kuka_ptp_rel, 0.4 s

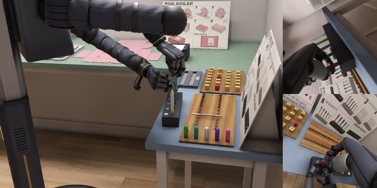R joints 83 35 -102 113 51 -103 134, 496 -181 129, 1 1 -100, 59 -81 0, 0, tips 13 41 124, 23 50 124, 6 58 126, -10 43 56, -22 42 51. L joints 49 15 -90 82 -15 9 -16, 493 -183 67, 72 -64 -26, 67 75 0, 0, tips 15 -36 124, 17 -55 125, 6 -45 63, -10 -43 56, -22 -42 51. Torso joints 735. Base. Camera -204 -1308 615, 40 83 -39, 89 -45 -5

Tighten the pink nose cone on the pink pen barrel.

R: PTP_REL {A1 4.41, A2 -6.44, A3 -3.98, A4 -9.89, A5 16.74, A6 -3.26, A7 21.25}
R: SET_thumb({thumb_x -3.7, thumb_y -10.0, thumb_z 3.1})
R: SET_index({index_x -0.2, index_y 1.0, index_z 0.5})
R: SET_middle({middle_x 0.5, middle_y 8.7, middle_z 4.0})
L: PTP_REL {A1 0.25, A2 -0.04, A3 -0.18, A4 0.18, A5 0.03, A6 -0.26, A7 0.20}
L: GRIP(0.1)
SET_torso({t1 -1.4})
